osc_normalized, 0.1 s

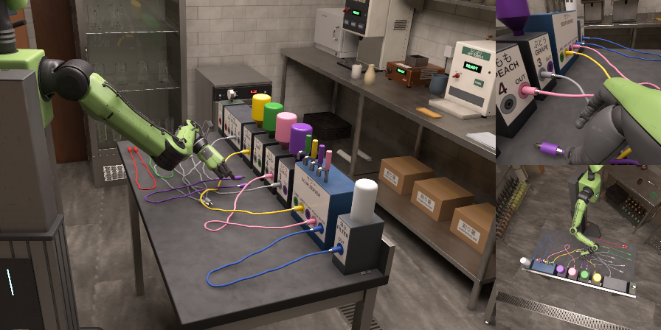R 308 -617 60, 14 -59 -79, -95 -30 6, 16, tips 15 25 124, 15 69 125, 6 43 74, -10 40 66. Base. Camera -1277 -560 845, 90 -7 -42, -6 -100 4

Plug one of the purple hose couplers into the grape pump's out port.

[0.023, -0.059, 0.010, 0.004, -0.001, -0.016, 0.66, 0.000, 0.000, 0.000, 0.000, 0.000, 0.000, 0.000, 0.000, 0.000, 0.000, 0.000, 0.000, 0.000, 0.000, 0.000]
